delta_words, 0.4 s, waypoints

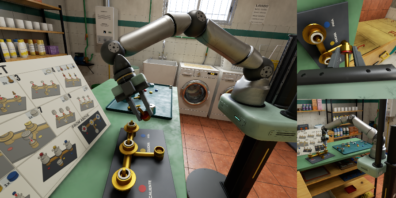R 6 224 398, 52 78 -33, 84 -54 5, 29. Base. Camera 1210, 3 39 92, 100 -8 0

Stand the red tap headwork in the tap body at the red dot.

R left 27 up 8 near 116 tipnear 19 ccw 13 tipleft 10 close 29 B500500500
